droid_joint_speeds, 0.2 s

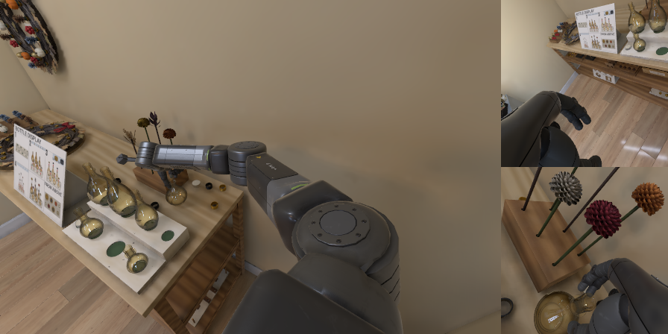R joints 67 38 -73 60 37 -77 84, 620 -403 929, 0 0 -100, 54 -84 0, 42, tips 15 19 125, 24 76 126, 6 76 125, -10 40 66, -21 39 59. L joints 112 80 -86 108 97 -76 8, 422 361 1223, 0 -1 -100, -92 38 0, 44, tips 15 -17 124, 24 -77 125, 6 -76 125, -10 -40 66, -21 -39 59. Torso joints 385. Base. Head -57 40. Camera 39 -71 1488, 42 -65 -64, -84 -54 0

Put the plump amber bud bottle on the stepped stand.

[-0.09, -0.05, 0.00, -0.10, -0.05, 0.11, 0.03, 0.55, 0.000, 0.000, 0.000, 0.000, 0.000, 0.000, 0.000, 0.000, 0.000, 0.000, 0.000, 0.000, 0.000, 0.000, 0.000, 0.00, 0.00, 0.00, 0.00, 0.00, 0.00, 0.00, 0.54, 0.000, 0.000, 0.000, 0.000, 0.000, 0.000, 0.000, 0.000, 0.000, 0.000, 0.000, 0.000, 0.000, 0.000, 0.000, 0.000, 0.000, 0.000, 0.00, 0.00, 0.00]
